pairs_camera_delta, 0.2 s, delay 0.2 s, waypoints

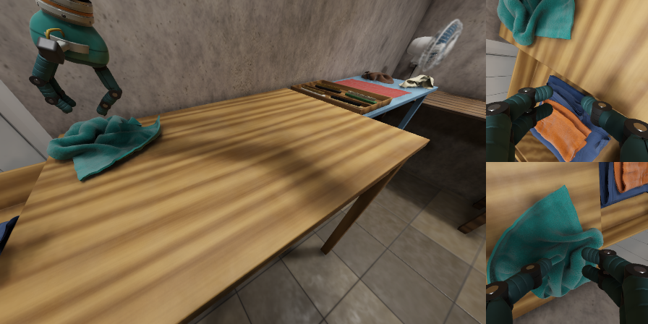R -323 -116 332, -40 71 58, -86 -6 -51, 34, tips 0 -26 145, 12 25 147, -12 25 147. L -342 28 172, -31 37 87, 71 71 -5, 32, tips 0 25 146, 12 -24 146, -12 -24 146. Base. Head -43 40. Camera 1051, 0 -77 -64

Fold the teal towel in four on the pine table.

R: position x=+1 y=+0 z=-1 rotation rx=-0.1 ry=+0.6 rz=-0.2 grip=+1 thumb thumb_x=+0 thumb_y=+0 thumb_z=+0 index index_x=+0 index_y=+0 index_z=+0 middle middle_x=+0 middle_y=+0 middle_z=+0 | L: position x=-1 y=+1 z=+0 rotation rx=+0.1 ry=+0.0 rz=+0.0 grip=+1 thumb thumb_x=+0 thumb_y=+0 thumb_z=+0 index index_x=+0 index_y=+0 index_z=+0 middle middle_x=+0 middle_y=+0 middle_z=+0 | base forward=+17 left=-58 turn_left=-2.5 | head pan=+0.2 tilt=+0.0
